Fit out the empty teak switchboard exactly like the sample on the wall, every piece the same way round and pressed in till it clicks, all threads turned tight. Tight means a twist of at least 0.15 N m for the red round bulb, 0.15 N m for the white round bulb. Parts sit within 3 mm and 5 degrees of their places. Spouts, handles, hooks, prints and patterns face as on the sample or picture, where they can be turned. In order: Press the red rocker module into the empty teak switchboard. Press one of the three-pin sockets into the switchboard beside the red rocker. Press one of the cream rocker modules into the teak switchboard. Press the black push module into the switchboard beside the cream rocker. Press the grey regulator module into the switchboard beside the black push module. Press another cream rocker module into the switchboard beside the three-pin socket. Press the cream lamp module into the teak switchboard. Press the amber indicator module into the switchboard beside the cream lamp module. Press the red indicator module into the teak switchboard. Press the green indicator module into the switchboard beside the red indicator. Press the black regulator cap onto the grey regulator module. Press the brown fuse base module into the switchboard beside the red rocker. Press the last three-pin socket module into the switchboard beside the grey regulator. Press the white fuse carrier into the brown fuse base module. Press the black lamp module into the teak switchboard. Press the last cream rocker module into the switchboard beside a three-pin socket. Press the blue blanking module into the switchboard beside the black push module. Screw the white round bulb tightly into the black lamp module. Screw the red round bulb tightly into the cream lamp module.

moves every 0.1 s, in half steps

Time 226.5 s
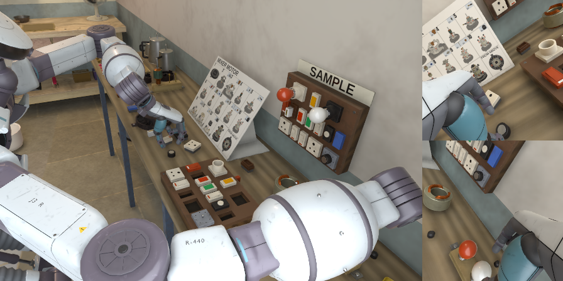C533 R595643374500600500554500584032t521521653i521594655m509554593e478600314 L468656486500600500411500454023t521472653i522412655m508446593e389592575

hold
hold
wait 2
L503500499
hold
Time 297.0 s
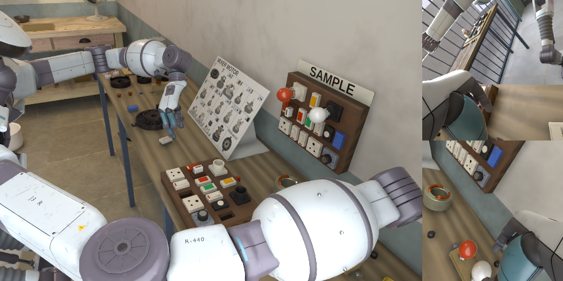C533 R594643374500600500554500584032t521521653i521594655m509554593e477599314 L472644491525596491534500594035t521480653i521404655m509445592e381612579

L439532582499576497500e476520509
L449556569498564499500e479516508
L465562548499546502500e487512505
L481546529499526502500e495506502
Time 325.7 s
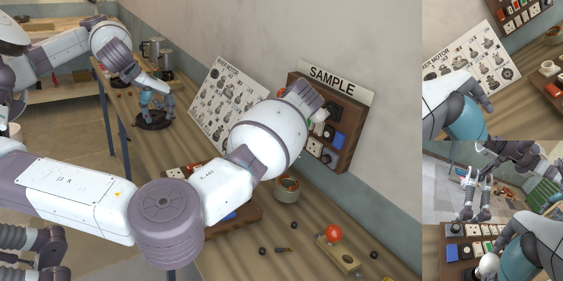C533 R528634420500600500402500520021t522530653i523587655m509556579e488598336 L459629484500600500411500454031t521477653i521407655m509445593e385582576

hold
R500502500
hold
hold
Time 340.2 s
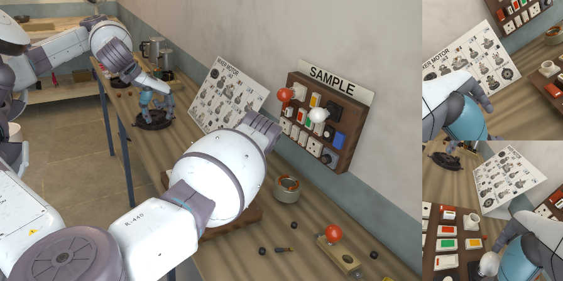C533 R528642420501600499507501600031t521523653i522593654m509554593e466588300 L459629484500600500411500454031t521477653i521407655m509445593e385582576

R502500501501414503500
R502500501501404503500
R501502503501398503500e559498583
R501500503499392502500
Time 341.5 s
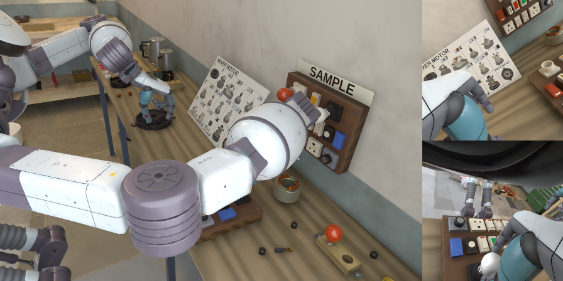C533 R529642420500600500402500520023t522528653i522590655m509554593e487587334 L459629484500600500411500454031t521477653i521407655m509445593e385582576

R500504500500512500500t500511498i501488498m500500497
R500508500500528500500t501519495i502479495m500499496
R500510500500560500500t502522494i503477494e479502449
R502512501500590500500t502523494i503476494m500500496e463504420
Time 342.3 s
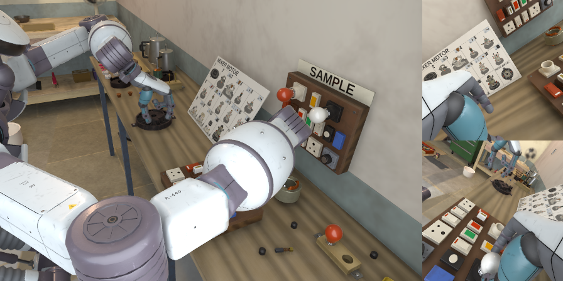C533 R528642420500600498460502591021t522529653i522587654m509553585e475587311 L459629484500600500411500454031t521477653i521407655m509445593e385582576

R503512499503596499500m500500496e444500425
R503512499503586499500e455502443
R503512499503578499500m500501497e463502455
R503512499503576499500e468496464
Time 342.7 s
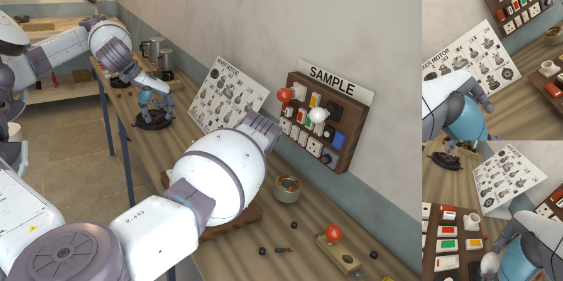C533 R528642420500600499521501598021t522529653i522587654m509554581e466587300 L459629484500600500411500454031t521477653i521407655m509445593e385582576

R501512498502574501500
R501512498500572500500m500501498
R501514498500574500500e496512494
R501514498498576499500e508518506
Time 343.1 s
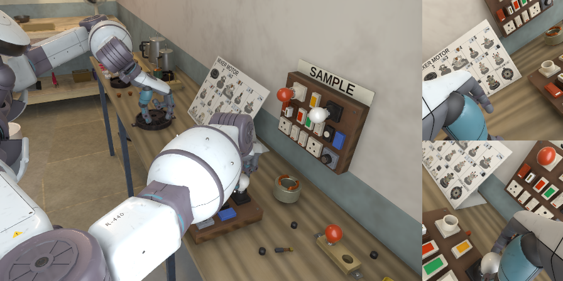C533 R528642420500600500566500575022t521529653i522587654m509555579e463586296 L459629484500600500411500454031t521477653i521407655m509445593e385582576

R501514498498578499500e515506515
R503514499498584499500e526488531
R501514498498590499500
R503514499497590501500
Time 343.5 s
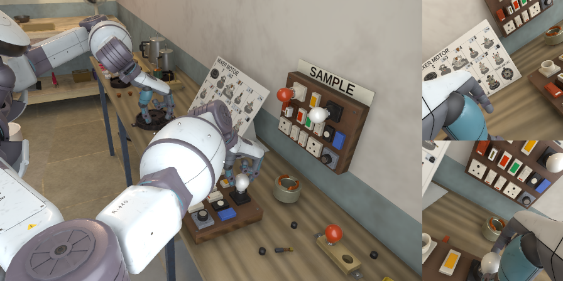C533 R529642420500600500596500527021t521529653i522588654m509555578e467585302 L459629484500600500411500454031t521477653i521407655m509445593e385582576

R501514498497584501500
R501514498497576501500e544480568
R501516498496570500500e542478569
R501514498496566500500e538478567
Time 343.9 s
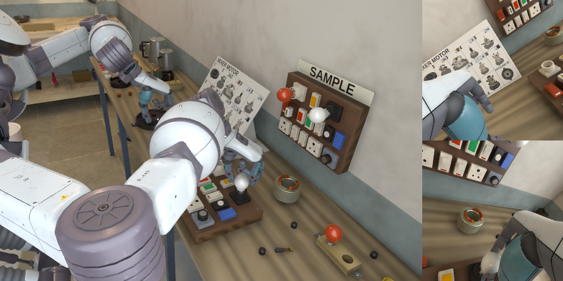C533 R529642420500600501596500473022t521529653i522587654m509555578e476581314 L459629484500600500411500454031t521477653i521407655m509445593e385582576

R501514498497564501500
R501516498497564503500
R501516498497564503500e532498565
R501516498497564503500e526478564
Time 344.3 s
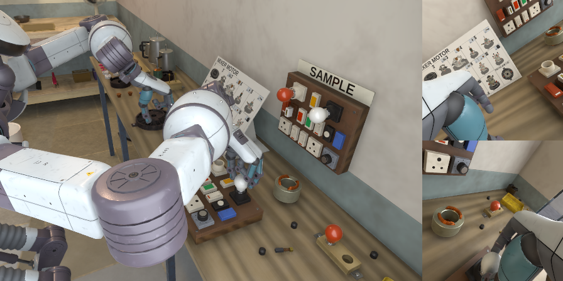C533 R529642420500600501579500439022t521529653i522587654m509555578e482579326 L459629484500600500411500454031t521477653i521407655m509445593e385582576

R501516498497566501500e519456565
R501516498497566501500e514444567
R501514498497564501500e514462563
R501514498497564503500e513478554
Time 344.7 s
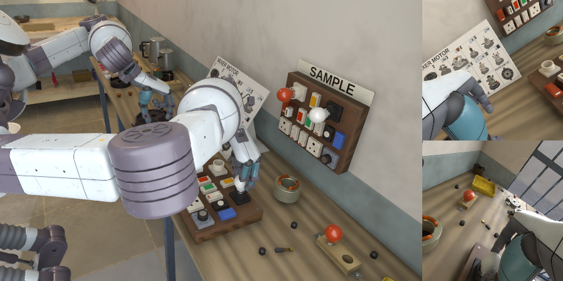C533 R529642420501600501539500408022t521529653i522587654m509555578e485570338 L459629484500600500411500454031t521477653i521407655m509445593e385582576

R501514498498564504500t503521495i503480495e511480553
R501512498499556502500t501509498i501491498e507480543
R500508500497544501500t500499500i500500501e504484530
R500504500497528501500i500501500e501484522
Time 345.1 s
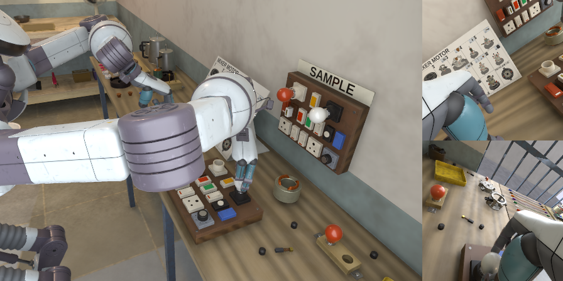C533 R529642420501600500502500400023t521528653i522588654m509555578e486566346 L459629484500600500411500454031t521477653i521407655m509445593e385582576

R500500500e497478516
R501496498499492502500t500499500i500500499e495482502
R500496500500470500500i500502500e492486488
R498500499502440501500t500496500i499504500
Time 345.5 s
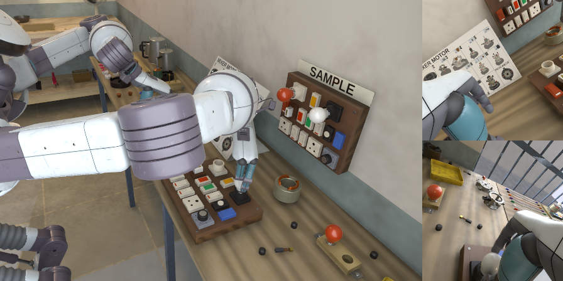C533 R529642420500600499502499400025t521527653i522590654m509555578e485562347 L459629484500600500411500454031t521477653i521407655m509445593e385582576

R498500499502414501500t500496500
R499500497501396498500i499502500m500499502
R498500499501390498500m500499507
R497500501503390499500m500498509e469558388
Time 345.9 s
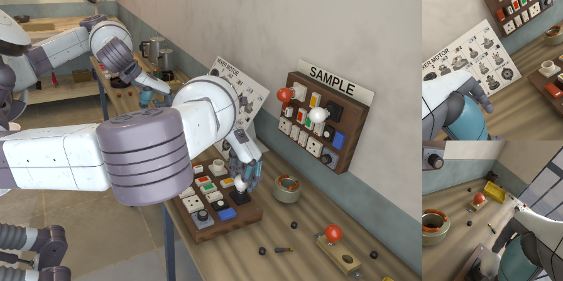C533 R529643420499600499566500425030t521523653i522593655m509554580e481564333 L459629484500600500411500454031t521477653i521407655m509445593e385582576

R497498501503390499500m500499509e464582379
R500500496503390499500m500500508
R502498496504390500500
R501498498504396500500
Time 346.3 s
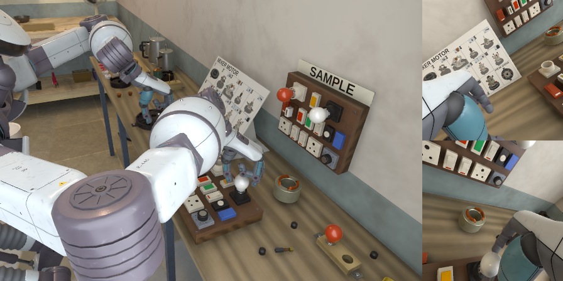C533 R529642420499600498600501492030t521523653i522593655m509554591e473577311 L459629484500600500411500454031t521477653i521407655m509445593e385582576

R498498499504402500500m500501502
R501498498504408500500e454532436
R502500496506416501500
R501500498506422501500
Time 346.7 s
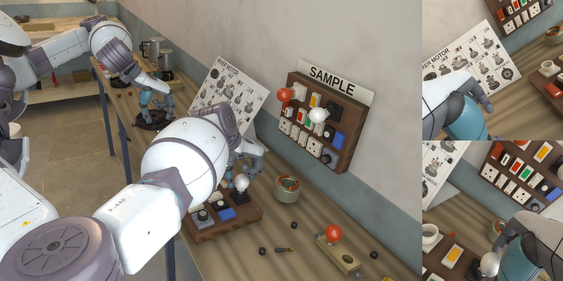C533 R529642420500600497587501549031t521523653i522593655m509554593e464584299 L459629484500600500411500454031t521477653i521407655m509445593e385582576

R503498499504426500500
R503498499504426500500e497508497
R503500499504428502500
R503498499504426502500e516520514
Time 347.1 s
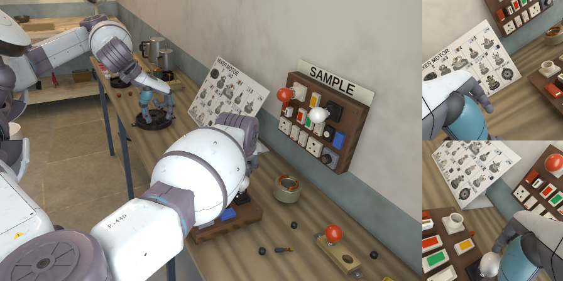C533 R529642420501600499545501589031t521523653i522593655m509555593e463586297 L459629484500600500411500454031t521477653i521407655m509445593e385582576

R503502499501424503500
R503502499501422503500
R502500501501418503500
R500500500502410501500e550502560
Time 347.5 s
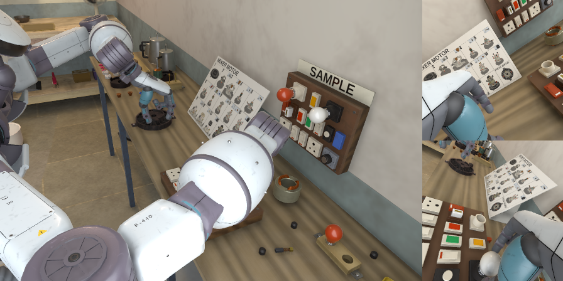C533 R529642420501600499492501600031t521523653i522593655m509555593e469590303 L459629484500600500411500454031t521477653i521407655m509445593e385582576

R499500502500400500500
R501498503499394502500e560494592
R501500503499392502500
R501500503497390501500e555492603
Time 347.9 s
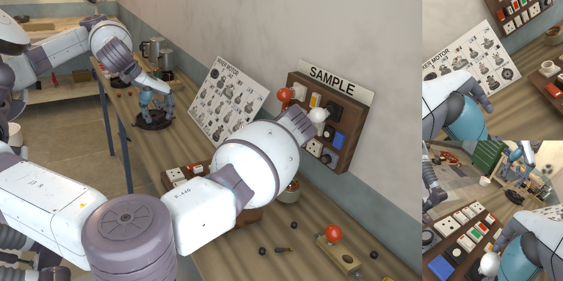C533 R529642420501600501428500569031t521523653i522593655m509555593e480590319 L459629484500600500411500454031t521477653i521407655m509445593e385581576

R500504500497402501500t500502500i500497500e546482597
R500498500497426503500t501504500i501495500
R500494500497454501500
R498502499496478500500t500504500i500495500
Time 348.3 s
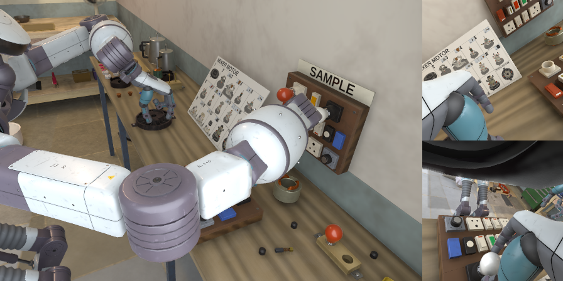C533 R529642420500600501402500522026t521525653i522590655m509555593e486588333 L459629484500600500411500454031t521477653i521407655m509445593e385582576

Rt500503500i500501500
Rt500503500
Rt500503500
R500502500500506500500t500503500
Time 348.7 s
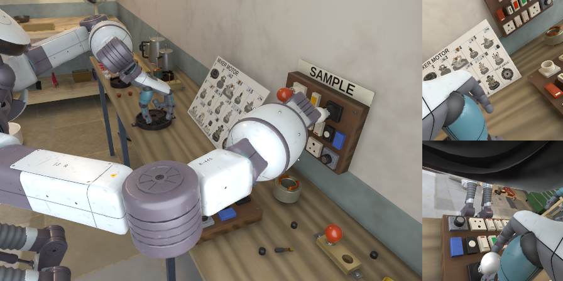C533 R529642420500600500402500520024t521528653i522591655m509555593e487588335 L459629484500600500411500454031t521477653i521407655m509445593e385582576

R500506500500518500500t500505499i500493499m500500499
R498510499500534500500t501514497i502484497m500499496
R498512499500550500500t502522495i503476495e481504454
R501510498500560500500t503522495i503478495m500500496e473500442
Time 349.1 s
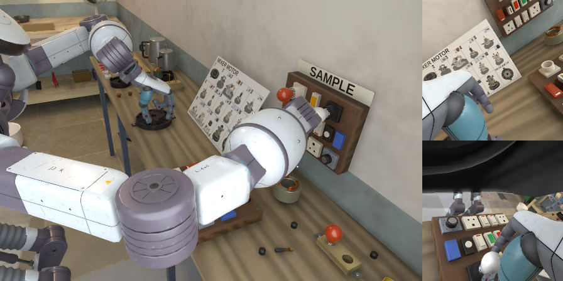C533 R529643420500600499408501540021t520529653i522588654m509554590e485588329 L459629484500600500411500454031t521477653i521407655m509445593e385582576

R501510498502564501500t503523495i503478495m500500496e470502439
R501510498502566501500m500500496e468506435
R501508498502566501500t504523495m500500496e467504437
R501508498502566501500m500500496e466506439
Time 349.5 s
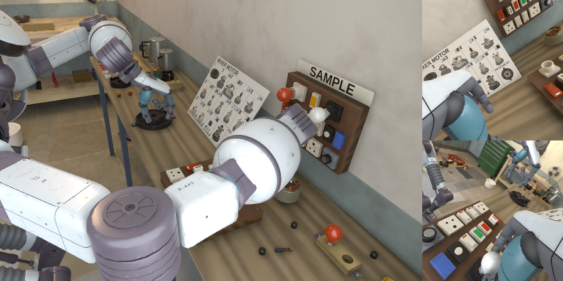C533 R528643420501600499435501576021t520530653i522588654m509554585e479588318 L459629484500600500411500454031t521477653i521407655m509445593e385582576

R501508498502566501500e463506440
R501508498502566501500m500500496e461504441
R500508500502564501500e463504446
R500508500502564501500e463500451
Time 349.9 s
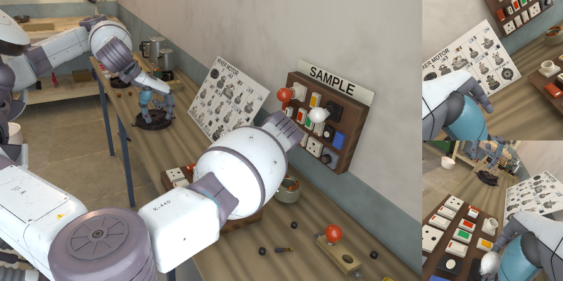C533 R528643420500600499475501597021t520530653i522588654m509554581e472588307 L459629484500600500411500454031t521477653i521407655m509445593e385582576

R500508500502566501500m500501498
R500508500503566499500
R500508500503564499500
R500508500503564499500
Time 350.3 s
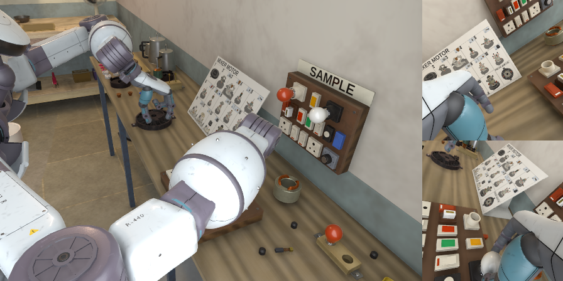C533 R528643420500600499520501598021t520530653i522588654m509555579e466588299 L459629484500600500411500454031t521477653i521407655m509445593e385582576

R500508500500564500500e479494478
R500508500500564500500e485490485
R502508501500566500500e494490495
R502508501500566500500e497492497
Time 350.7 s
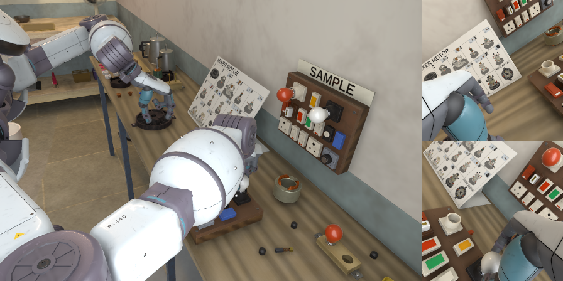C533 R528643420499600499561501579021t520530653i522588654m509555579e463586297 L459629484500600500411500454031t521477653i521407655m509445593e385582576

R500510500501564498500e504492506
R502510501501564498500
R502510501498566499500t505523494
R502510501498566499500
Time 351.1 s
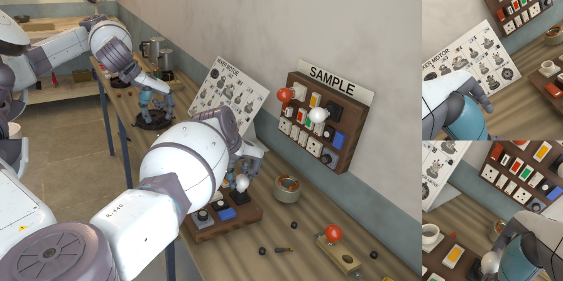C533 R528643420500600500590500545021t520530653i522588654m509555579e465584299 L459629484500600500411500454031t521477653i521407655m509445593e385582576

R502510501498566499500e529478539
R502510501498564499500
R503510499497566501500
R503510499497566501500
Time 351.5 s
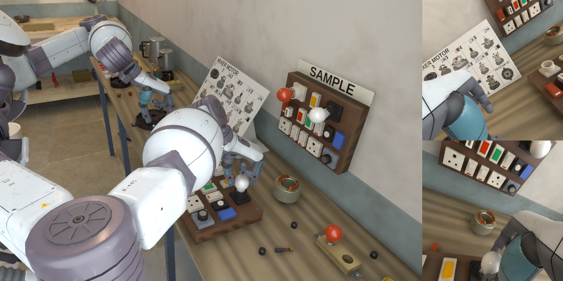C533 R528643420500600501600500507021t519530653i522588654m509555579e471580307 L459629484500600500411500454031t521477653i521407655m509445593e385582576

R502502501500500500500e500498500
Rt509522495e486504478
hold
hold
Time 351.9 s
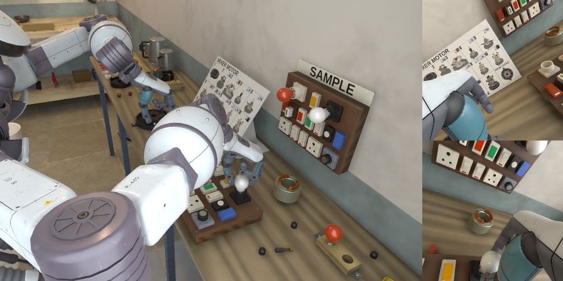C533 R528643420499600501600501501021t523529653i522588654m509555579e471580308 L459629484500600500411500454031t521477653i521407655m509445593e385582576

Rt503523494i503479495
R501500503500500500500
hold
hold
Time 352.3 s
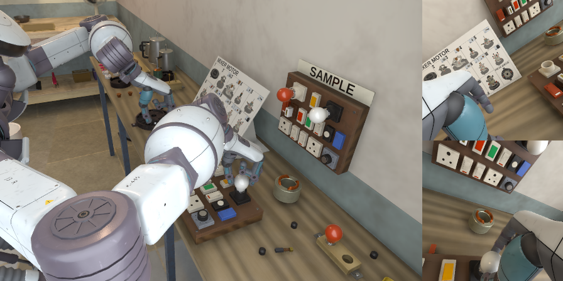C533 R528643420499600501600501501021t522530653i522588655m509555579e471580308 L459629484500600500411500454031t521477653i521407655m509445593e385582576

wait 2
Rt502513498i502488498
R502502501t500501500i500499500
Rt500499500i500501500
hold
Rt501500500i500501500
Rt501500500
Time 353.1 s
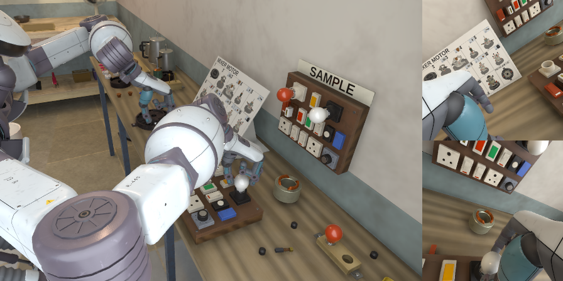C533 R529643420499600501600501501025t522527653i522590655m509555579e471580308 L459629484500600500411500454031t521477653i521407655m509445593e385582576

Rt500496500i499504500
Rt500494500i500505500m500499506
Rt499493500m500500507
Rt499497500i500502500m500501509
Rm500500508
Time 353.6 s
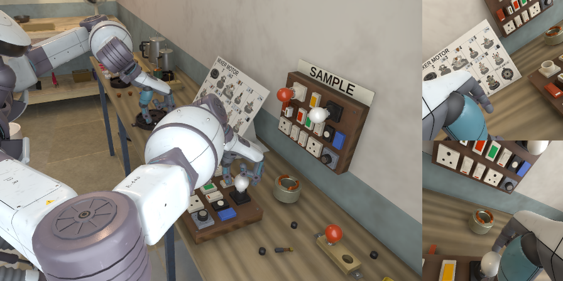C533 R529643420499600501600501501034t522520653i522595655m509555586e471580308 L459629484500600500411500454031t521477653i521407655m509445593e385582576

hold
Rm499499504
hold
R500494500
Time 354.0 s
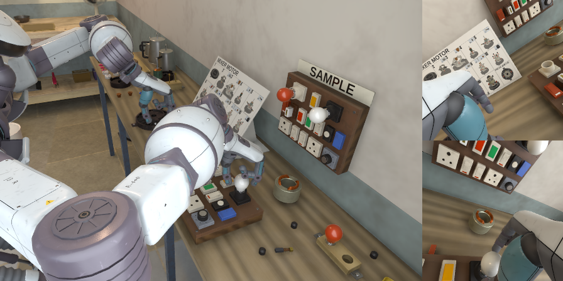C533 R529643420499600501600501501033t521521653i522595655m508554592e471580307 L459629484500600500411500454031t521477653i521407655m509445593e385582576

R500486500m500500501
R500468500
R503448499500498500500
R512438492501492498500e493506490
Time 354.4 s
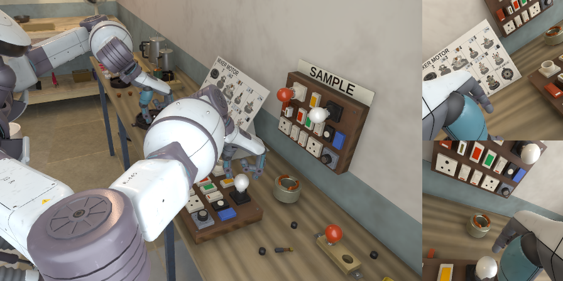C533 R529638420499600501600501502033t521521653i522595655m508554593e470579307 L459629484500600500411500454031t521477653i521407655m509445593e385582576

R530450483501478498500
R553474469500462500500
R576492457500446500500
R588498449500436500500
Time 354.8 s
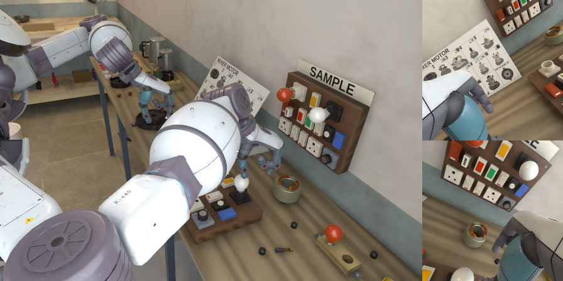C533 R541631414499600500595501531033t521521653i522595655m508554593e467583302 L459629484500600500411500454031t521477653i521407655m509445593e385582576

R592500447501436498500
R588500449503438497500e493512490
R585500452503440497500e502508501
R585498452503440497500e513504515
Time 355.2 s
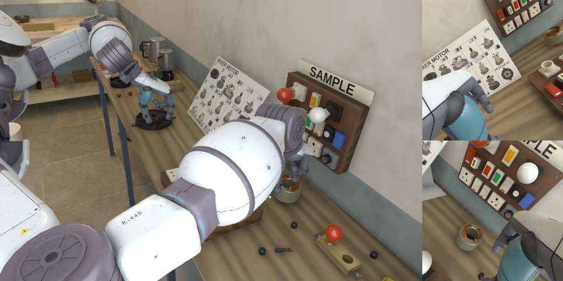C533 R556630405499600499576501565033t521521653i522595655m508554593e465586299 L459629484500600500411500454031t521477653i521407655m509445593e385582576

R585500452501440498500e529510533
R586506450501440498500
R585518452501438498500
R587524453501438498500
